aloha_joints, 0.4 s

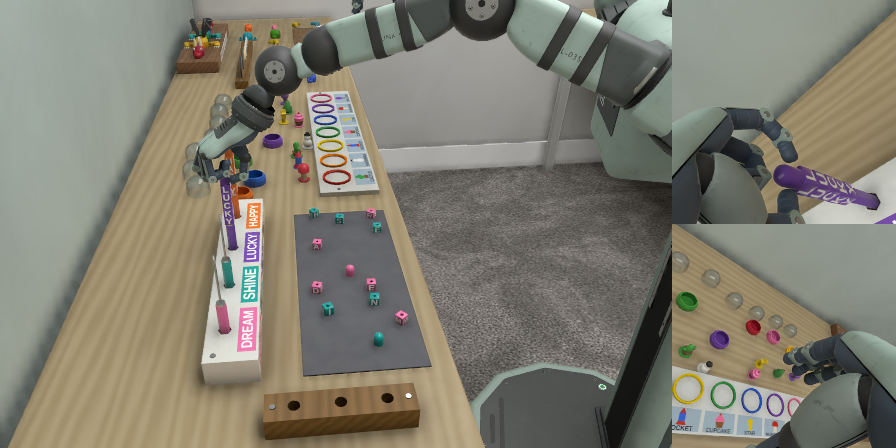R joints 156 30 36 97 58 -17 -18, 546 -266 330, 0 0 -100, 97 -26 0, 81, tips 13 -10 103, 18 89 104, 3 90 105, -11 90 102. L joints 118 -10 -6 55 14 -32 28, 710 207 163, 0 0 -100, -87 -50 0, 6, tips 7 -26 90, 23 -52 92, 5 -37 60, -9 -34 53. Torso joints 701. Base. Camera 361 940 600, 19 -82 -54, -98 -22 -1
[2.065, -0.180, -0.108, 0.962, 0.246, -0.563, 0.488, 0.08, 0.007, -0.026, 0.090, 0.023, -0.052, 0.092, 0.005, -0.037, 0.060, -0.009, -0.034, 0.053, 2.729, 0.516, 0.626, 1.693, 1.009, -0.298, -0.316, 1.00, 0.013, -0.010, 0.103, 0.018, 0.089, 0.104, 0.003, 0.090, 0.105, -0.011, 0.090, 0.102, 0.701, 0.000, 0.000, 0.000]

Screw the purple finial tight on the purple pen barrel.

[2.065, -0.180, -0.108, 0.962, 0.246, -0.563, 0.488, 0.05, 0.016, -0.028, 0.089, 0.015, -0.048, 0.091, 0.005, -0.037, 0.060, -0.009, -0.034, 0.053, 2.729, 0.516, 0.626, 1.694, 1.009, -0.298, -0.316, 1.00, 0.013, -0.010, 0.103, 0.018, 0.089, 0.104, 0.003, 0.090, 0.105, -0.011, 0.090, 0.102, 0.701, 0.000, 0.000, 0.000]
